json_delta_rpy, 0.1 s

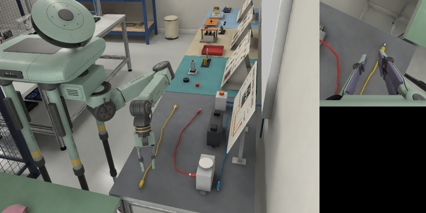R 513 -187 82, 15 -34 -93, -91 -42 1, 30. Base. Camera 857 -944 918, -28 79 -55, 95 29 -7

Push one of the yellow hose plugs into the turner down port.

{"arm": {"position": {"x": -1.1, "y": 0.5, "z": 0.0}, "rotation": {"roll": 0.6, "pitch": 0.4, "yaw": -1.5}}}
